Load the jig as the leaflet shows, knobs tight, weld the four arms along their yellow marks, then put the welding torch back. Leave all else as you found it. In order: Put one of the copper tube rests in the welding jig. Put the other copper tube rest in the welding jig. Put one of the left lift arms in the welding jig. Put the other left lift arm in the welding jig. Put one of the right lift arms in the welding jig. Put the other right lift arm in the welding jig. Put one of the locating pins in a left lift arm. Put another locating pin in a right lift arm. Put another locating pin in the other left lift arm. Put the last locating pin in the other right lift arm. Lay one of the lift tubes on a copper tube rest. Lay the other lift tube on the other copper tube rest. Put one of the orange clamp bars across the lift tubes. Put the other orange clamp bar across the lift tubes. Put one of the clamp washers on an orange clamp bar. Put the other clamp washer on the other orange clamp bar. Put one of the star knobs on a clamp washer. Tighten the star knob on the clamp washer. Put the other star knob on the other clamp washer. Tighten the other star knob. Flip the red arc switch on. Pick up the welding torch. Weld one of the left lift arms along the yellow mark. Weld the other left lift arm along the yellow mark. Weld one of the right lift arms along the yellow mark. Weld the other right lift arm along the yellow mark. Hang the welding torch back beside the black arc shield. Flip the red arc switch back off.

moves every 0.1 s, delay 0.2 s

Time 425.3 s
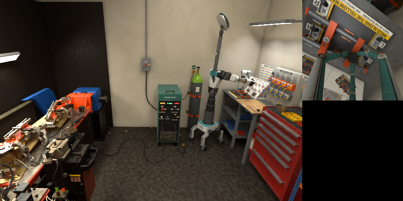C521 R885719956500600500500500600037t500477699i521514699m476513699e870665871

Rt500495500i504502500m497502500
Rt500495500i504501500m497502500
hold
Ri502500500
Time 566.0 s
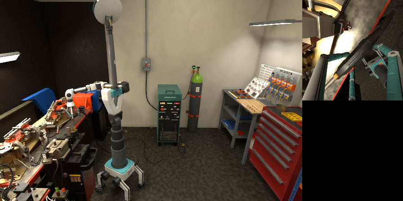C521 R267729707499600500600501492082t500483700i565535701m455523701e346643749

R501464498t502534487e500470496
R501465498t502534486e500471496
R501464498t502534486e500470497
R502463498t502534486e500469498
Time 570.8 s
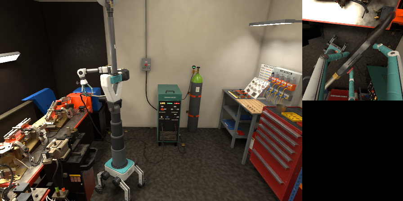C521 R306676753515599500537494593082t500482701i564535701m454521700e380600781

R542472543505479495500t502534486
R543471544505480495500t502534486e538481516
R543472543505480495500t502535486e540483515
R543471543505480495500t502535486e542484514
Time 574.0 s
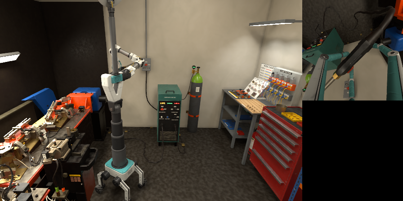C521 R392613828514590542434477572082t500481701i565534701m455521700e464579786

Rt502535486
Rt502535486
Rt502535486
Rt502535486 B499500498
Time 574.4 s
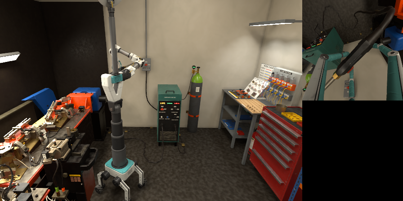C521 R392613828514589543434476572082t500481701i565534701m455521700e464580786

Rt502535486 B493500492
Rt502535486 B485499481
Rt502535486 B476499470
Rt502535486 B468500459
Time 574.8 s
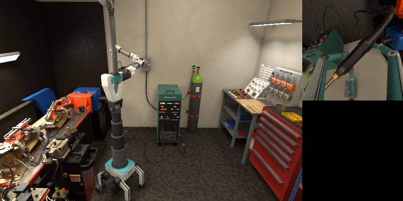C521 R397613827516589543436476573082t500481701i565534701m455521700e470580783

Rt502535486 B460501450
Rt502535486 B453501441
Rt502535486 B448501433
Rt502535486 B443501427
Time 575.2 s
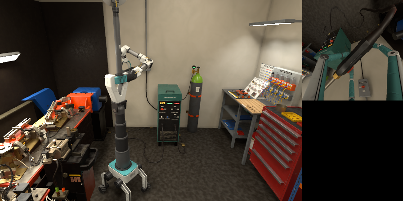C521 R436613819521589540447476581082t500481701i565534701m455521700e501580765

Rt502535486 B439502422
Rt502535486 B435502418
Rt502535486 B434503416
Rt502535486 B434503416
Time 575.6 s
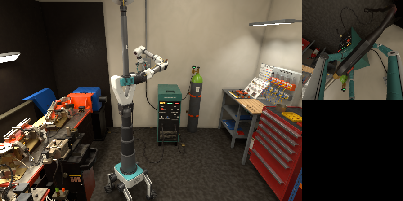C521 R485613799528589535463476590082t500481701i565534701m455521700e533580740

Rt502535486 B435503417
Rt502535486 B437502420
Rt502535486 B441502424
Rt502535486 B445502430
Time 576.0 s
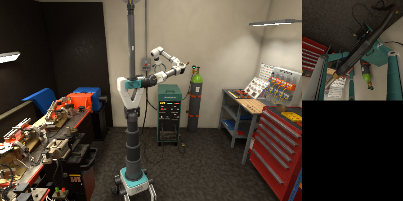C521 R546613755536589527488476596082t500481701i565534701m455521700e579579679

Rt502535486 B450501436
Rt502535486 B457500444
Rt502535486 B464500454
Rt502535486 B472500464
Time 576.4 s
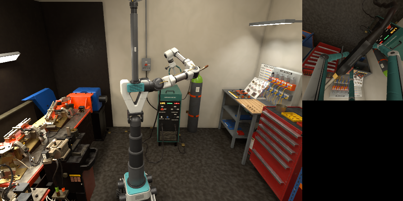C521 R580613715541589520507475597082t500481701i565534701m455521700e599579635

Rt502535486 B480500474
Rt502535486 B489500485
Rt502535486 B495499494
Rt502535486 B494496493
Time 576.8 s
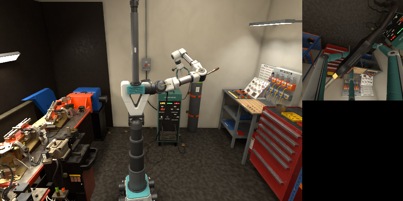C521 R592613696542589516515475596082t500481701i565534701m455521700e604579615

Rt502535486 B486492486
Rt502535486 B477488478
Rt502535486 B468484470
Rt502535486 B460480462
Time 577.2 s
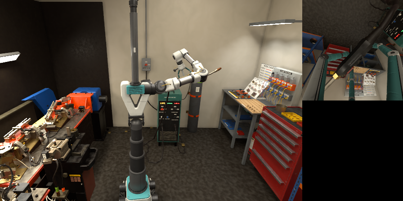C521 R599613688543589514518476595082t500481701i565533701m455521700e610580604

Rt502535486 B452476455
Rt502535486 B447474450
Rt502535486 B442473445
Rt502535486 B438472441
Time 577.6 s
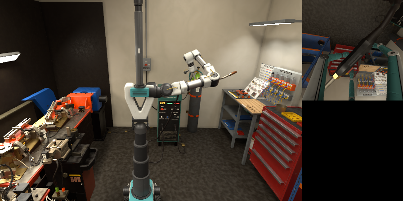C521 R621613658544589510528476593082t500481701i565533701m455521700e620581580

Rt502535486 B435470439
Rt502535486 B434469438
Rt502535486 B434469437
Rt502535486 B435470438
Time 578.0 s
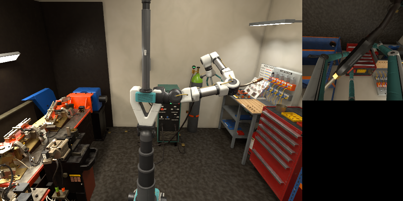C521 R651613599545589502545476586082t500481701i565533701m455521700e636580517

Rt502535486 B437471441
Rt502535486 B441473445
Rt502535486 B447475449
Rt502535486 B453477455
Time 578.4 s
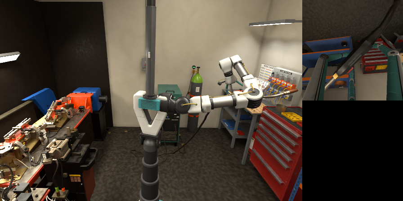C521 R668613542544589494559476577082t500481701i565533701m455521700e639580465

Rt502536486 B460480461
Rt502536486m506479497 B467484468
Rt502536486i474476501 B476488476
Rt502536486 B484492485
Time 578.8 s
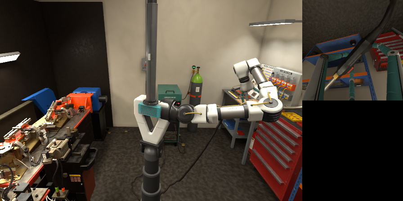C521 R673613506544589489567476570082t500481701i566531701m456522700e636579436

Rt502536486
Rt502536486 B501496501
Rt502536486 B508491508
Rt502536486 B515484515
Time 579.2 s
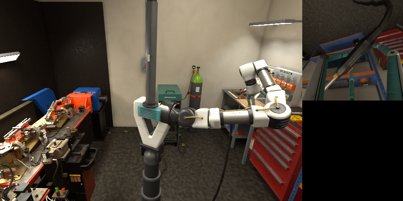C521 R673613494543589487569476568082t500481701i566532701m455521700e634579422

Rt502536486i474475500 B521478522
Rt502536486 B527471528
R503497498500500499500t502536486 B532465534
Rt502536486 B537461538
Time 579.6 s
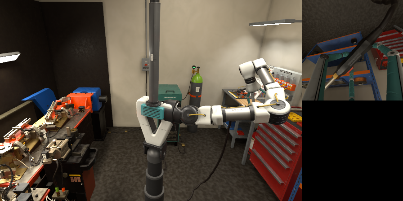C521 R682612508544589490565476572082t500481701i565533701m455521700e648580432

Rt502536486 B542458543
Rt502536486 B546455546
Rt502536486 B548452549
Rt502536486 B550449551
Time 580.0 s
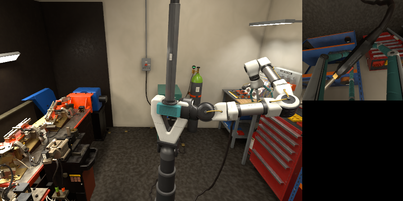C521 R702613536545589496556475579082t500481701i566533701m455521700e675580457

Rt502536486 B552448553
Rt502536486 B552448553
Rt502536486 B551449553
Rt502536486 B550449551
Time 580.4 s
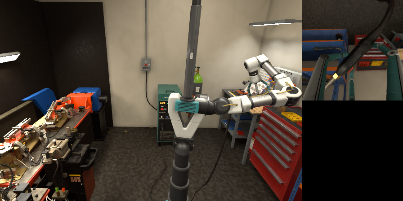C521 R719613575546589502544475587082t500481701i566532701m455521700e704580493

Rt502536486 B548452548
Rt502536486 B544455545
Rt502536486 B540459542
Rt502536486 B535463537
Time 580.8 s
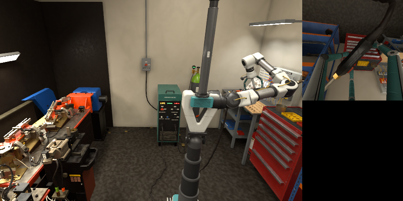C521 R728613609545589508532476591082t500481701i566532701m455521700e722579521

Rt502536486 B530469531
Rt502536486 B524474525
Rt502536486 B518480519
Rt502536486 B512487513
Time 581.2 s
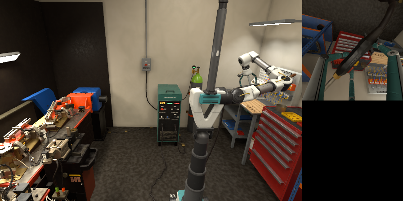C521 R733613640544589513522476594082t500481701i566532701m455521700e738579556

Rt502536486 B506494507
Rt502536486 B502497503
Rt502536486 B502494502
Rt502536486 B505488503
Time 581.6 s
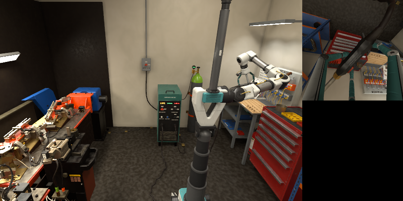C521 R733613646544589514520476595082t500481701i566532701m455521700e740579564

Rt502536486 B509482506
Rt502536486 B512477508
Rt502536486 B515472510
Rt502536486 B518467511
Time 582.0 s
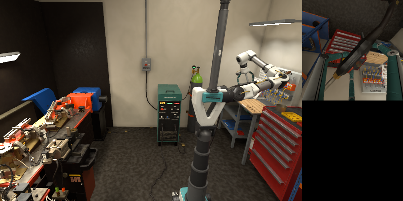C521 R736612652544589515518475595082t500481701i566532701m455521700e746580569

Rt502536486 B520463513
Rt502536486 B522459515
Rt502536486 B525455517
Rt502536486 B527451518
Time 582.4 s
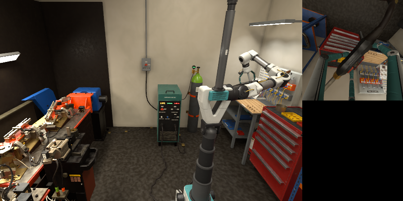C521 R747613666543589516515476596082t500481701i566532701m455521700e759581584

Rt502536486 B529448519
Rt502536486 B531444520
Rt502536486 B532441521
Rt502536486 B533439522
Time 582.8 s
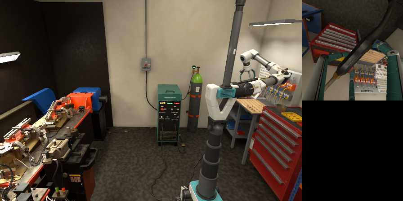C521 R757613685542589518510476596082t500481701i566532701m455521700e772580600

Rt502536486 B534438523
Rt502536486 B535437523
Rt502536485 B535437523
Rt502536485 B536436523
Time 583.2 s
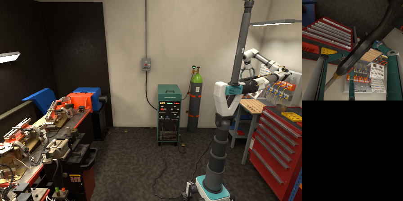C521 R773613715540589521503476597082t500481701i566532701m455521700e795580634

Rt502536486 B536436524
Rt502536486 B535437524
Rt502536486 B534438523
Rt502536485 B533439522
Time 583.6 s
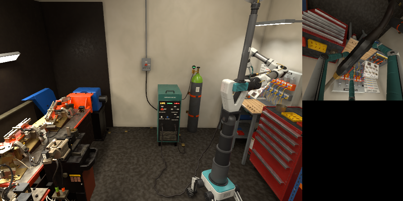C521 R783613740539589524497476597082t500481701i566532701m455521700e808580657

Rt502536485 B532441521
Rt502536486 B531444520
Rt502536486 B529447519
Rt502536486 B527450518
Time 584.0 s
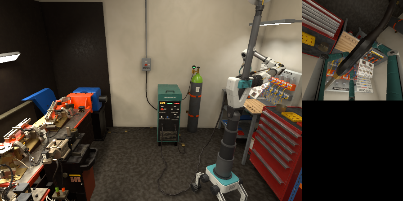C521 R795613771537589526490476597082t500481701i566532701m455521700e826580694

Rt502536485 B525453517
Rt502536485 B523457516
Rt502536486 B521462514
Rt502536486 B518467512
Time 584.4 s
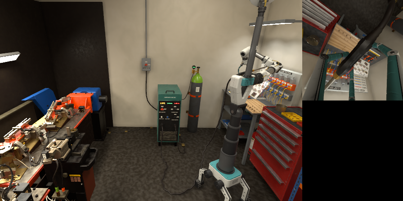C521 R801613793536589528486476596082t500481701i566532701m455521700e837579717

Rt502536486 B516472510
Rt502536485 B513476509
Rt502536485i473476500 B510481507
Rt502536486 B506487505
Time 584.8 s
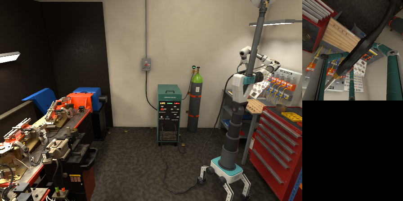C521 R804613807535589529483476595082t500481701i566532701m455521700e842579733

Rt502536486 B504493503
Rt502536486
Rt502536485 B504497500
Rt502536485 B508494499
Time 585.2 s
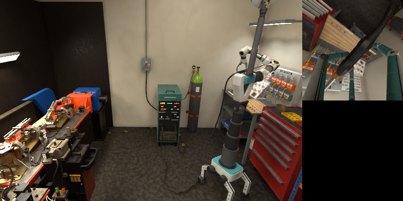C521 R805613811535589529482476595082t500481701i566532701m455521700e844579737

Rt502536485 B514489499
Rt502536486 B519485500
Rt502536486 B524481500
Rt502536486 B529478499
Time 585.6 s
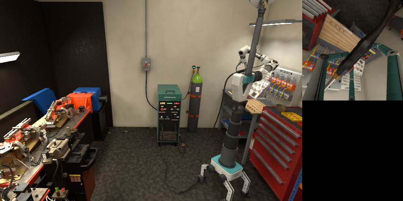C521 R805612816535589530482475595082t500480701i566532701m455521700e845580743

R501495498501501500500t502536485 B534474499
R498494497t502536485 B538472499
Rt502536485 B542469500
Rt502536486 B546466500
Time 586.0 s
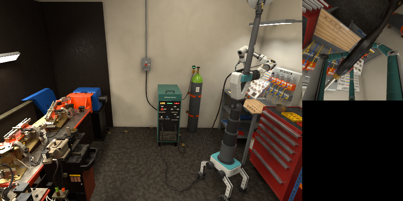C521 R809613831535589529482475595082t500480701i566532701m455521700e847580755

Rt502536486 B549463499
Rt502536485 B552461499
Rt502536485 B555459499
Rt502536485 B557457499
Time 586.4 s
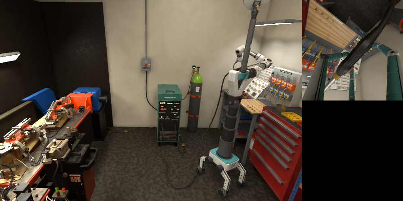C521 R813613858535589529482475595082t500480701i566532701m455521700e852580784

Rt502536486 B559455499
Rt502536486 B560454499
Rt502536485 B561454499
Rt502536485 B562454499
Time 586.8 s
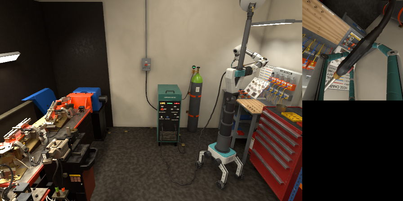C521 R819613888535589529483475595082t500480701i566532701m455521700e858580814

Rt502536485 B562454499
Rt502536486 B561454499
Rt502536486 B560454499
Rt502536485 B559455499
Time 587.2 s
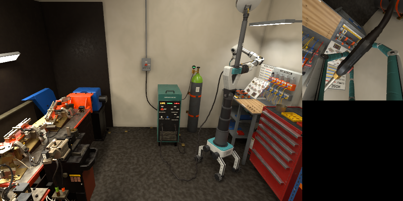C521 R825613919535589529483475595082t500480701i566532701m455521700e863580845

Rt502536485 B557457499
Rt502536485 B555459500
Rt502536486 B553461500
Rt502536486 B550463499
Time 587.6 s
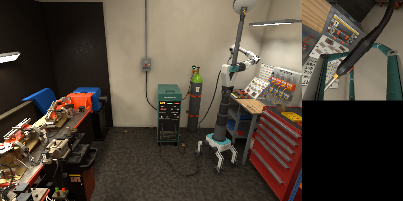C521 R831613948535589529483476596082t500480701i566532701m455521700e869580874

Rt502536485 B546465499
Rt502536485 B542468499
Rt502536485 B538471499
Rt502536486 B533475500
